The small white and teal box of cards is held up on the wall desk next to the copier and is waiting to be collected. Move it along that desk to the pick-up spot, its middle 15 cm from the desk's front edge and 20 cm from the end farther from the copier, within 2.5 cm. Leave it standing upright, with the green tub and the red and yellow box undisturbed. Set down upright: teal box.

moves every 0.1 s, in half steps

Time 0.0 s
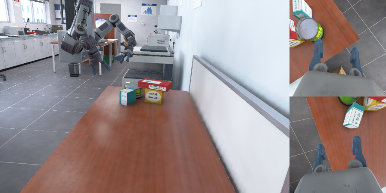C519 R440565547531590532595469495072e411476572 L462566648471577443438530572072e437491716

hold
R509506503504504501500
R525514507509510503500
R546526513516518508500
R568536518522524510500
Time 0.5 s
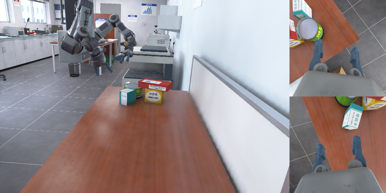C519 R445568548531589535595472487072e413477570 L462566648471577443438530572072e437491716

R585544525526528512500
R599550528528530510500
R602554529528532510500
R603558531528532510500
R593556532527532512500
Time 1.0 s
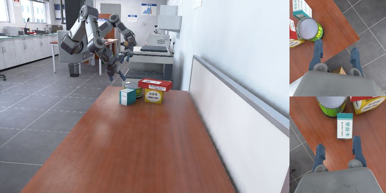C519 R464579554531584545592486463072e421487560 L462566648471577443438530572072e437491716

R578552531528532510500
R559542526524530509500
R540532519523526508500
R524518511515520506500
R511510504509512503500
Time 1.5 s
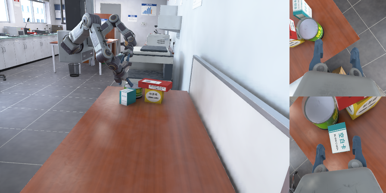C519 R475586559534578552584499446072e425497553 L462566648471577443438530572072e437491716

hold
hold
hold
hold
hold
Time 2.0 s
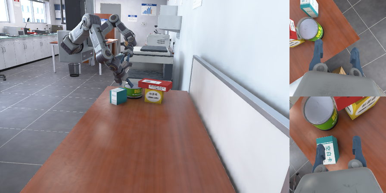C519 R475586559535578553583500445072e425498552 L462566648471577443438530572072e437491716

R483498511500502500500
R469496521500504500500e497478520
R452496532500506500500
R445496535500508500500
R453500530500508500500
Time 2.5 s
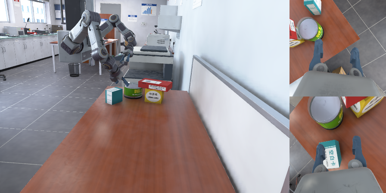C519 R467586564537578551581500442072e424493555 L462566648471577443438530572072e437491716

R466504522500508500500
R481504512
R492502505
hold
hold
R480508497
